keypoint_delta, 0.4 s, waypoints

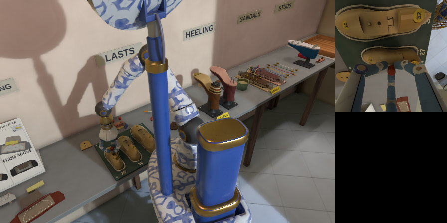R -323 832 816, -3 100 -3, -1 -3 -100, 17, tips 0 -17 145, 14 8 145, -15 9 145. Base. Camera 922, -3 59 80, 100 5 0

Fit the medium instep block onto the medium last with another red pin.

R501502500498500519497499483t500492501i508504502m494504502 B499499500
